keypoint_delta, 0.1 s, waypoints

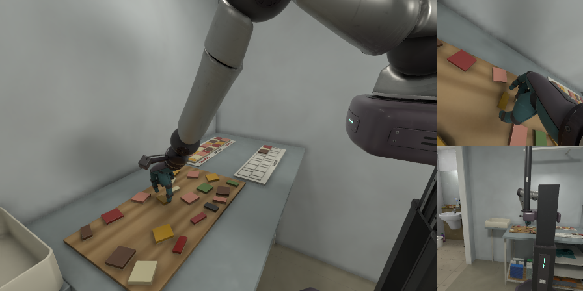R -175 371 542, 0 100 0, -73 0 69, 39, tips 15 10 124, 15 84 125, 6 43 75, -10 40 66, -21 39 59. Base. Camera 1212, 1 35 94, 100 -2 0

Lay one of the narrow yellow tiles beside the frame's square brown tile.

R500507500497500504503500497t500505500i500495500m500500500r500501500l501500499 B500500500
